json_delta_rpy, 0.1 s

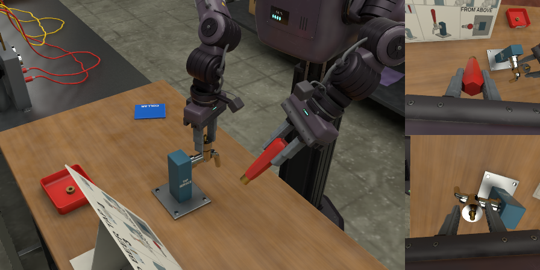R 501 39 152, 0 0 -100, 99 16 0, 42. L 537 259 266, 47 -39 -79, -42 -89 19, 30. Base. Camera 1106 616 812, -57 -55 -61, -70 71 0

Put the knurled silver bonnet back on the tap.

{"right": {"position": {"x": 0.3, "y": -0.1, "z": -0.3}, "rotation": {"roll": 0.2, "pitch": 0.1, "yaw": 11.0}, "grip": 0.02}, "left": {"grip": 0.00}}
